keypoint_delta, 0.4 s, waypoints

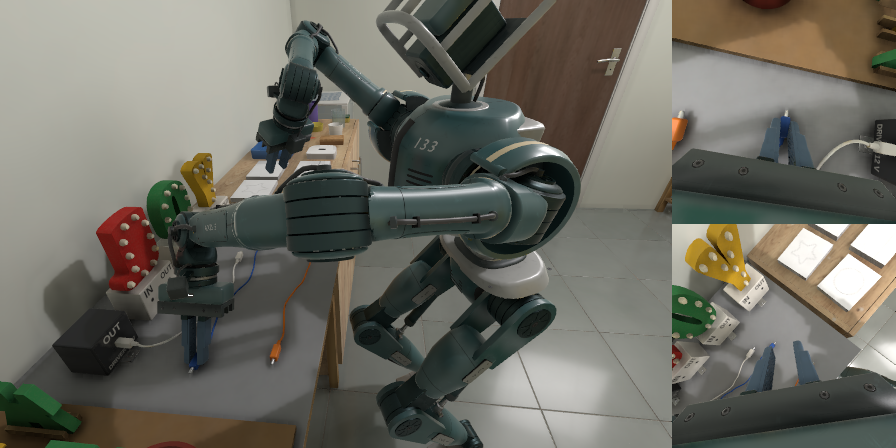R -147 273 716, -36 86 35, 70 1 72, 27. L -252 464 357, -6 87 -49, -99 1 13, 12. Base. Camera 481, -2 52 85, 100 4 0

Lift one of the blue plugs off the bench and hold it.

R499500500 L512483502504500501480500501 B500500500
